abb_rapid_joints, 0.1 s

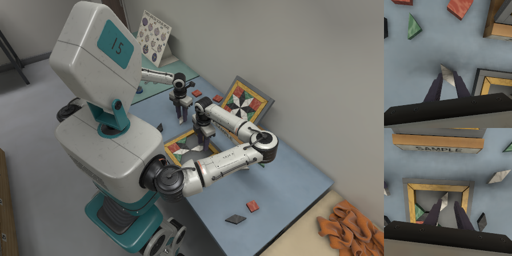R joints 96 37 -99 113 -88 83 102, 401 -126 64, 0 0 -100, -44 -90 0, 39. L joints 93 21 -104 78 96 -78 52, 526 98 23, 0 0 -100, -8 -100 0, 34. Torso joints 359. Camera -171 -483 927, 54 40 -74, 57 -82 -2
T_ROB_R: MoveAbsJ [95.8,36.8,-98.7,113.4,-88.0,83.3,102.1], vmax, fine, tool0;
T_ROB_R: g_MoveTo 39.5;
T_ROB_L: MoveAbsJ [93.0,20.5,-104.3,77.9,95.6,-77.7,51.9], vmax, fine, tool0;
T_ROB_L: g_MoveTo 33.7;
Set_torso [358.7];

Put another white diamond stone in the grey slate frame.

T_ROB_R: MoveAbsJ [96.5,44.1,-98.7,114.0,-87.6,84.3,107.0], vmax, fine, tool0;
T_ROB_R: g_MoveTo 47.6;
T_ROB_L: g_MoveTo 27.7;
